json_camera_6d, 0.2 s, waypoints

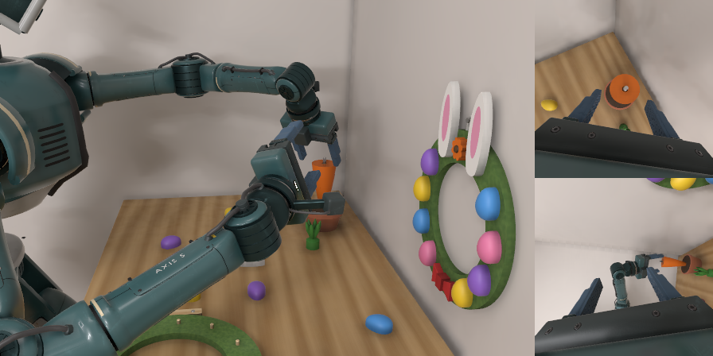R 57 -40 796, 36 -51 78, 34 85 39, 78. L 116 -48 1142, 29 68 68, 82 18 -54, 77. Base. Camera 1317, 0 -94 -33
{"right": {"position": [0.057, -0.040, 0.796], "rotation": [0.866, -0.124, -0.484, 0.342, 0.853, 0.395], "gripper": 0.078}, "left": {"position": [0.116, -0.048, 1.142], "rotation": [0.485, -0.715, 0.504, 0.825, 0.182, -0.535], "gripper": 0.077}, "base": [0.000, 0.000, 0.000]}

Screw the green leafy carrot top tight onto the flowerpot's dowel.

{"right": {"position": [0.057, -0.040, 0.795], "rotation": [0.866, -0.123, -0.484, 0.342, 0.853, 0.395], "gripper": 0.078}, "left": {"position": [0.103, -0.042, 1.117], "rotation": [0.356, -0.695, 0.625, 0.908, 0.099, -0.407], "gripper": 0.074}, "base": [0.000, 0.000, 0.000]}
